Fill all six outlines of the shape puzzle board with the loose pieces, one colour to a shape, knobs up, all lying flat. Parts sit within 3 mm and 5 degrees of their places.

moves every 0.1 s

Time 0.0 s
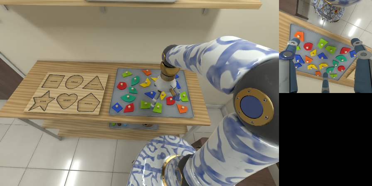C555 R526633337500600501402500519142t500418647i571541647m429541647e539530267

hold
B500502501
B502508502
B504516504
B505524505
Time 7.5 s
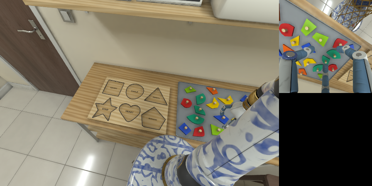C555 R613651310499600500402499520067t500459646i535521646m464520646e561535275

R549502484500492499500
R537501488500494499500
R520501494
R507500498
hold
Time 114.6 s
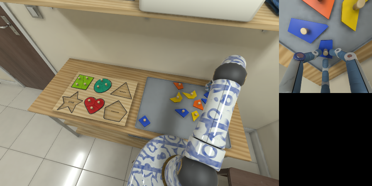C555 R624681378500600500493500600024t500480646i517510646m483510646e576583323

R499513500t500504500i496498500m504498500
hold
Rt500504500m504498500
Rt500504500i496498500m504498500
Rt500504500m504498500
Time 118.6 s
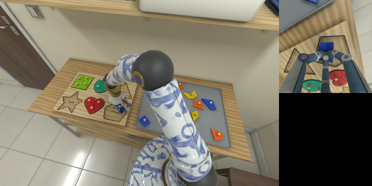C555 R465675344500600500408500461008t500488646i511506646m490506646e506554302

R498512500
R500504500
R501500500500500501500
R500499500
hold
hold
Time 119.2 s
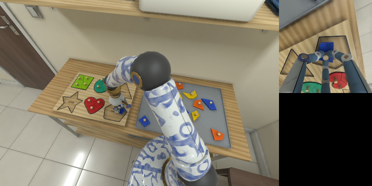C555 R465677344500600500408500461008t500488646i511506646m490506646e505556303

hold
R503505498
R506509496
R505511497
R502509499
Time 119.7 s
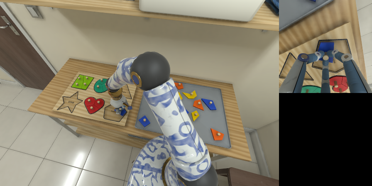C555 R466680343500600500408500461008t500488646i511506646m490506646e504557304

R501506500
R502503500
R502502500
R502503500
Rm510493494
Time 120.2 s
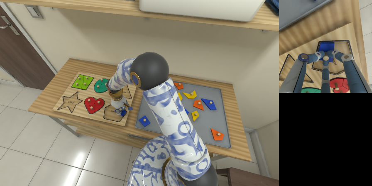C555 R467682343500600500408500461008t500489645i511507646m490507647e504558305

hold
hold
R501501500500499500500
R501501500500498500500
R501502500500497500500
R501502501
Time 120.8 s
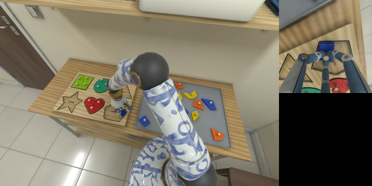C555 R467682343500600500409500459008t500489645i511507646m490506646e504558305

R501501501500499500500
hold
hold
R500500500
Rt500505498i493496497m508495496
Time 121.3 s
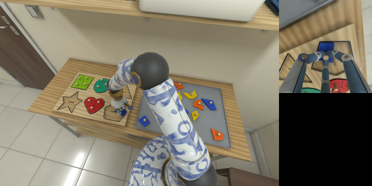C555 R467683343500600500409500457008t500489646i511506646m490506646e504558305

Rt500502499i498499499m503498499
R500500500t500499500i501500500m499500500
Rt500499500i501501500m499501500
Rt500498500i501501500m498501500
Rt500498500i502501500m498501500
Rt500497500m497502500
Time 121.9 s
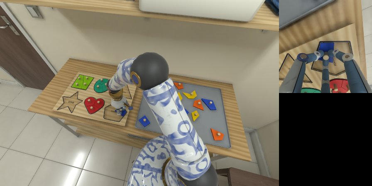C555 R467683343500600500409500457013t500486646i514508646m488507646e504558305

hold
Rm498501500
hold
R501498500t500498500i501501500m498501500
R502489500t500496500i503502500m496502500
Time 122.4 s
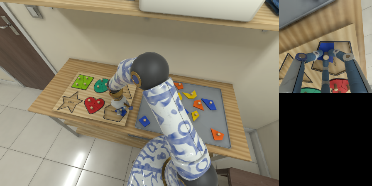C555 R467683343500600500409500457018t500483646i515508646m486509646e504558305

R504479500t500496500i503502500
R516478499500501500500
R531483499500503500500e518482490
R546490500500505500500t500499500
R557496499499507500500m499500500
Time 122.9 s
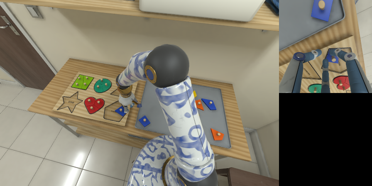C555 R479674343500600501408500461025t500479646i518510646m482510646e513550301

R562500499499507500500i501500500
R562500499500507500500
R562500499500507499500
R563500499499507499500
R563500499499507499500
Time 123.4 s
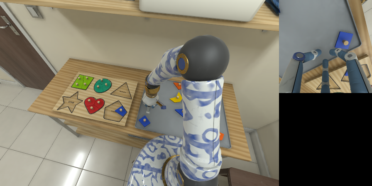C555 R513674343499600500404500474027t500479646i519510646m482510646e530544300

R562499499500507500500
R562500499500507500500
R563500500500507499500e525499498
R562500500500507499500e524500499
R561499499500507499500
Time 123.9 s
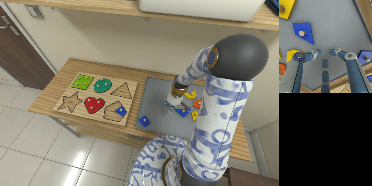C555 R546674343499600500401499486027t500479646i519510646m481510646e546543299

R557500499500507500500
R549502499500506500500
R533508500
R518513500500502499500
R507510500
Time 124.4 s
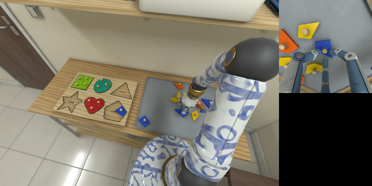C555 R568678343499600500400499495027t500479646i519510646m481510646e557546300

hold
hold
hold
R500506501
R500513501t500502500i498499500m502499500
R500515501t500502499i496498499m503498499
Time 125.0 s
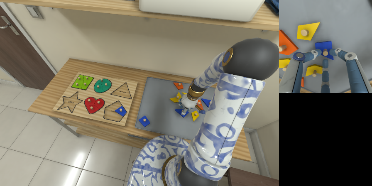C555 R569681343500600500400500495026t500479646i518510646m482510646e558548303

R500513500t500501500i498500500m501500500
R500508499t500504500i496498500m504498500
Rt500503501
Rt500504500i496498500
Rt500504500i496498500m504498500
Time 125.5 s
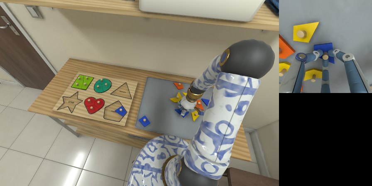C555 R569684343500600500400500495016t500484647i513508646m486508646e559550305

Rt500505500i496498500m504498500
Rt500504500i496498500m504498500
Rt500501500i499499500m501500500
Rt500503498i495497497m505497497
Rt500506496i491494494m509495494
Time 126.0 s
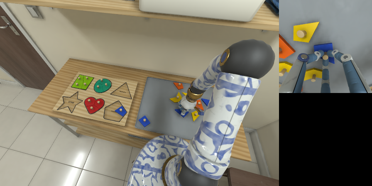C555 R569684343500600500400500495011t500487647i511507647m489507647e559550305

R500498500t500508495i489493493m511494493
R500488500t500508496i490494494m509494494
R498476500500499500500
R490470500500496500500m508495496
R480471500500493500500
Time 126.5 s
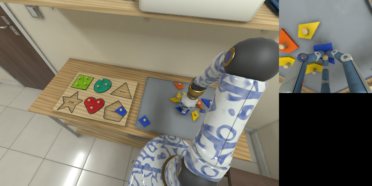C555 R567676343500600501400500493008t500487646i510506646m490506645e556545300

R463481501499487500500
R449492501499482500500
R440498501500478500500
R438500500500477500500e473499502
R437500500500477501500
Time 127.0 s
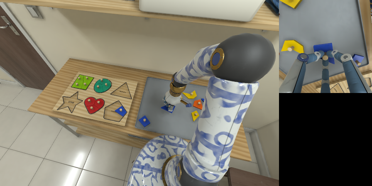C555 R540671343501600500408501461008t500487646i510506646m489506646e544541297

R437500501500477501500
R437500501500477501500
R436500500500477501500
R436500501500477500500
R437500501500477500500
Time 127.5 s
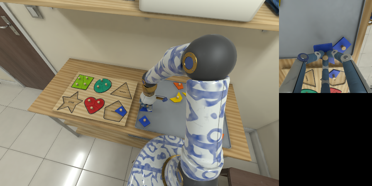C555 R510671343500600500430500429008t500487646i510506646m489506646e531544300

R436500501500477501500
R437500501500478501500e473513509
R436500501500477501500e471515509
R437500500500477501500
R437500501500477501500
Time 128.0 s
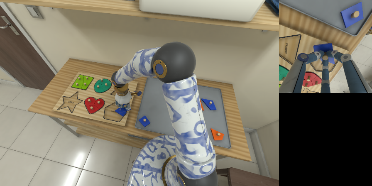C555 R472671343501600500470500405008t500487646i510506646m489506646e516552305

R439500501500478501500
R447503500500481501500
R458507500501485501500
R475513501501491501500
R490516501
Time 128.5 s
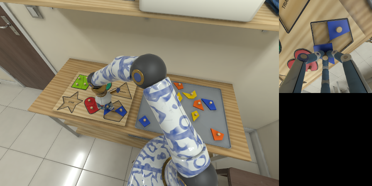C555 R447674343501600500500500400008t500487646i510506646m489506646e504564310

R498511500m509494495
hold
hold
hold
R501505500
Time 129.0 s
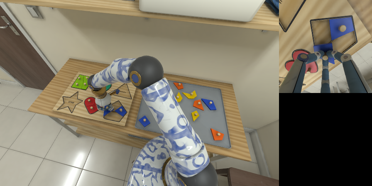C555 R446677343500600500500500400008t500487646i510506646m489506646e503565310

R501510500
R501512500
R501509500
R500506500
R499503501
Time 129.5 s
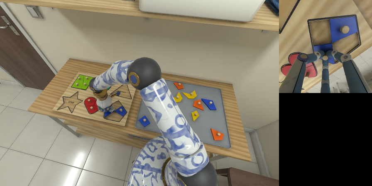C555 R447682343500600500500500400008t500487646i510506646m489506646e501568312

R499502501
R499502500
hold
hold
hold
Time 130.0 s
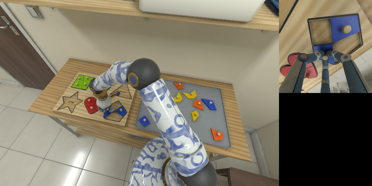C555 R446683344500600500500500400008t500487646i510506646m489506646e501569312

R500500500t500504499i495497498m505497498
Rt500501500i499500500m501500500
Rt500499500i501500500m499500500
R500501500t500498499i501501499m499501499
Rt500498499i502501499m498501499
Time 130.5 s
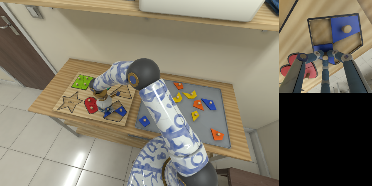C555 R446683344500600500500500400012t500486646i511507646m488507646e501569312

Rt500497500i502501500m498501500
Rt500498500i502501500m498501500
Ri502501500
R501493500500501500500t500496500i505503500m496502500
R502482499t500496501m496502501
R507477497500506500500i504502501m496502501
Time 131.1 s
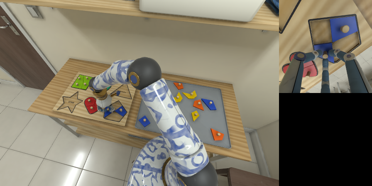C555 R446680343500600500499500400022t500481646i516510646m484509646e502567311

R517480495500513500500t500498501
R529487492500522500500
R540494488500531500500e514475483
R548499486499536499500e515475482
R551500486499539499500
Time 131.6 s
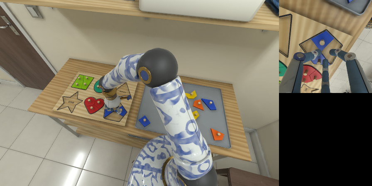C555 R460674339499600501463500407026t500479647i518511647m482510646e510554304

R553499486500540499500
R552499485500540499500
R552500484500539499500
R552500485499539499500
R548500486499537500500
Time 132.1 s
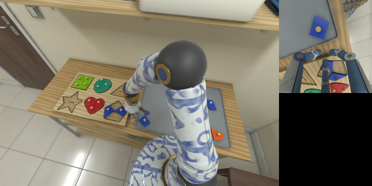C555 R488674332500600501410500456026t500479647i518511647m482510646e519544295

R541500488500532500500
R530504491500524499500
R518511494499514499500
R509512498499506499500
R504506500
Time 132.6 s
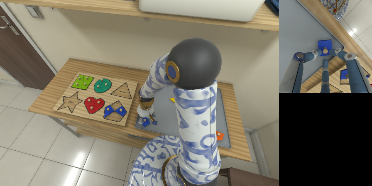C555 R505677327500600500400500500026t500479647i518511647m482510646e523542294

R501501499
hold
hold
R499507500
R498514500t500501500
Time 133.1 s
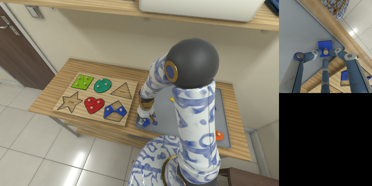C555 R505679327500600500400500500026t500479647i518511647m482510646e522543295

R498516500t500504498i495497498m504498498
R500514500t500503500i498499500m502499500
R501508500t500504500i496498500m503498500
Rt500503501i497498501m502499501
Rt500504500i496498500m503498500
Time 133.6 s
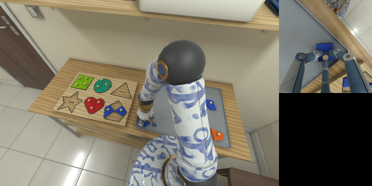C555 R505685327500600500400500500018t500484647i514508647m485509646e520547300

Rt500505500i496497500m504498500
Rt500505500i496497500m504498500
Rt500505500i496497500m504498500
Rt500501499i498499499m501499499
Rt500504497i494497496m506497497
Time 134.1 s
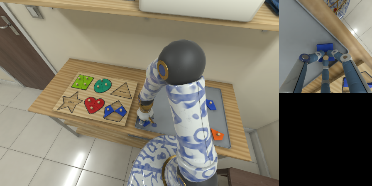C555 R505685327500600500400500500010t500488647i511506648m488507647e520547299

Rt500507495i490494493m510494494
R500498500t500509496i489494494m511494494
R500489500t500508496i490494494
R499478500
R495470502500496500500
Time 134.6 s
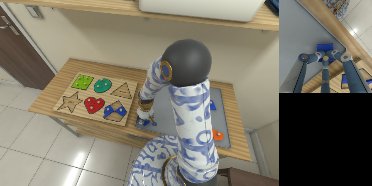C555 R505680327500600500400500500008t500489646i510506646m489506646e521544296

R489469506500490500500
R480479511500481500500e500495491
R472492516500473500500e493505504
R465499520500467500500e490511514
R463500522500464501500e490513518
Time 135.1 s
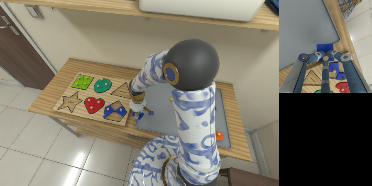C555 R495671332501600500405501468008t500489646i510506646m489506646e521543294

R462500522500463501500
R461500522500462500500
R460500522500462500500
R461500522500463501500
R462500522500464501500
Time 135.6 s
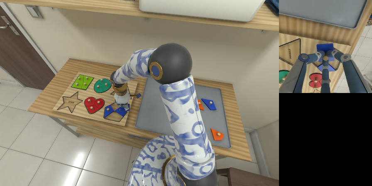C555 R472671345501600500454500411008t500489646i510506646m489506646e515552305

R464501520500465501500
R470504516500471501500
R478507512501479501500
R487512507501487501500
R495516503
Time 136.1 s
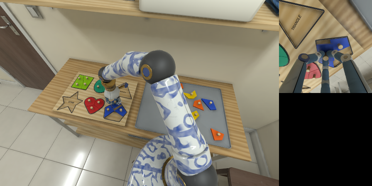C555 R458673352501600500497500400008t500489646i510506646m489506646e510563313

R499511501500499501500
hold
R500500500
hold
R501501500
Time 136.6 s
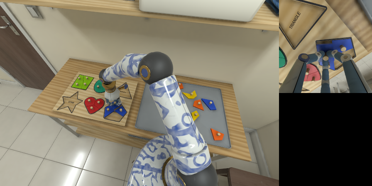C555 R457677353500600500500500400008t500489646i510506646m489506646e510565314

R501505501500499500500
R501510501500498500500
R501511501
R501509501
R500507501
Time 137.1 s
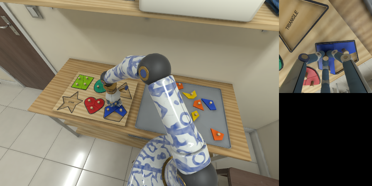C555 R458682354500600500502500400008t500489646i510506646m489507646e509567316

R500506501
Rt500506497m511493493
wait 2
Rt500505498i492496496m508495496
R500500500t500502499i497499499m503498499
Rt500499500i501500500m499500500
Rt500499500i501501500m499501500
Rt500498500i502501500m499501500
Rt500498500i502501500m498501500
